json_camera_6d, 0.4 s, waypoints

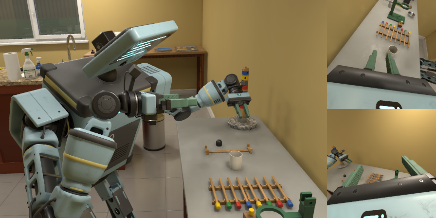R 51 -25 777, 94 -8 33, 34 12 -93, 110. L 389 31 1399, 14 82 -56, -99 7 -14, 27. Base. Camera 732, -3 -94 -34
{"right": {"position": [0.051, -0.025, 0.777], "rotation": [-0.035, -0.989, -0.144, 0.341, 0.123, -0.932], "gripper": 0.110}, "left": {"position": [0.389, 0.031, 1.399], "rotation": [0.072, -0.574, -0.815, -0.988, 0.074, -0.139], "gripper": 0.027}, "base": [0.000, 0.000, 0.000]}

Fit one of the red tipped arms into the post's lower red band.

{"right": {"position": [0.052, -0.025, 0.777], "rotation": [-0.035, -0.989, -0.143, 0.341, 0.123, -0.932], "gripper": 0.110}, "left": {"position": [0.389, 0.031, 1.399], "rotation": [0.072, -0.575, -0.815, -0.988, 0.073, -0.139], "gripper": 0.027}, "base": [0.036, -0.069, -0.072]}
